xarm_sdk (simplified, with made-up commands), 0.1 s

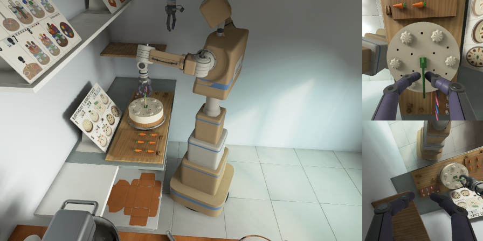R 387 -122 1428, 0 0 -100, 0 100 0, 29, tips 0 -23 146, 0 22 147. L 436 185 1051, 0 0 -100, 94 35 0, 7, tips 0 13 145, 0 -11 146. Base. Camera -315 1305 1893, 31 -72 -62, -91 -41 3
right.set_servo_cartesian([386.7, -121.8, 1427.7, 179.9, 0.2, 180.0])
right.set_gripper_position(195)
right.move_thumb(0.0, -23.2, 146.2)
right.move_index(0.0, 22.4, 146.7)
left.set_servo_cartesian([435.7, 184.6, 1051.1, 180.0, -0.2, 110.8])
left.set_gripper_position(49)
left.move_thumb(0.0, 12.6, 145.4)
left.move_index(0.0, -11.2, 145.9)
base.move(0.0, 0.0, 0.0)

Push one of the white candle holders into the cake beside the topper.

right.set_servo_cartesian([386.6, -122.0, 1427.8, 179.9, 0.2, 180.0])
right.set_gripper_position(197)
right.move_index(0.0, 22.7, 146.8)
left.set_servo_cartesian([435.6, 184.4, 1051.2, 180.0, -0.1, 110.7])
left.set_gripper_position(71)
left.move_thumb(0.0, 13.9, 145.4)
left.move_index(0.0, -13.5, 145.9)
